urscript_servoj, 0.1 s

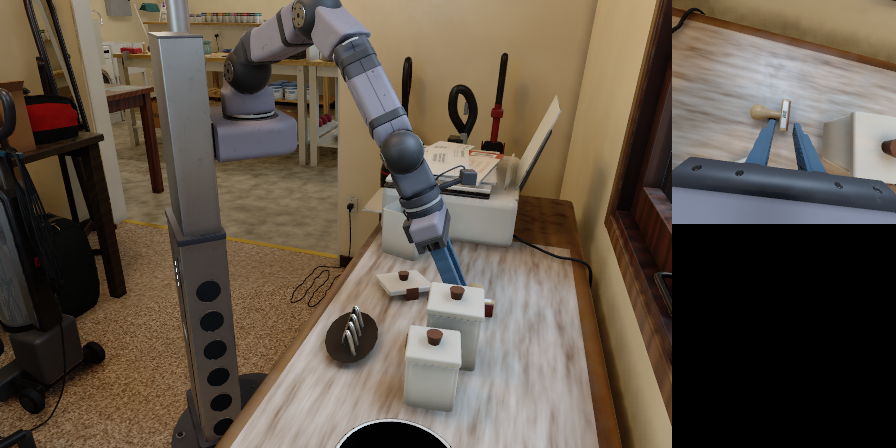R joints 77 60 78 36 25 -68, 262 -567 773, 32 -28 -90, -64 -77 1, 33. Torso joints 790. Camera -254 -1158 1232, 39 83 -40, 91 -42 0
servoj([1.3411, 1.0500, 1.3650, 0.6330, 0.4346, -1.1857])
rq_move(189)
set_torso([0.790])

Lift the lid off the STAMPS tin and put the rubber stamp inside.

servoj([1.3131, 0.9924, 1.3585, 0.4441, 0.4891, -1.0434])
